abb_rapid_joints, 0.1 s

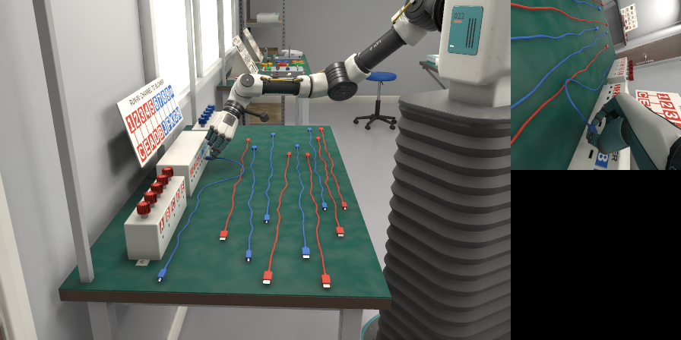R joints 21 42 69 75 -61 -97, 534 -494 50, 47 -22 -85, 44 90 1, 4, tips 16 33 124, 16 59 125, 7 45 63, -10 43 56, -22 42 51. Torso joints 387. Base. Camera 1007 794 507, -40 -85 -35, -90 44 -1
MoveAbsJ [21.5,42.4,68.8,74.6,-61.4,-96.6], vmax, fine, tool0;
g_MoveTo 3.5;
Set_thumb [16.0,33.5,123.9];
Set_index [15.9,59.4,124.7];
Set_middle [6.8,44.6,62.9];
Set_ring [-10.1,43.2,55.6];
Set_little [-21.9,41.9,51.0];
Set_torso [387.3];
Set_base [0.0,0.0,0.0];

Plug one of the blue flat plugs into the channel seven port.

MoveAbsJ [22.1,42.2,68.0,74.3,-61.4,-97.1], vmax, fine, tool0;
g_MoveTo 0.0;
Set_thumb [17.0,50.5,118.4];
Set_index [18.8,43.4,119.2];
Set_middle [6.7,44.7,62.9];
Set_ring [-10.3,43.5,55.3];
Set_little [-21.5,41.9,51.0];
Set_base [-0.1,0.0,0.0];
